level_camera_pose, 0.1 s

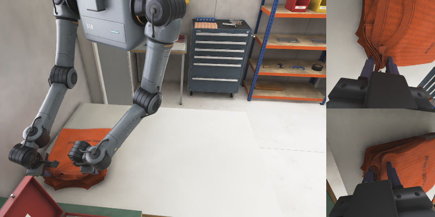R -518 778 615, -2 92 39, -5 -39 92, 31. L -311 778 626, -2 92 39, -4 -39 92, 32. Base. Camera 869, 0 58 81, 100 0 0
R371695404498592539495461592031 L422694407498592539496461592032 B500500500

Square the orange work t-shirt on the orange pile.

R371694401498594535495465593031 L422694403499594535495465593032
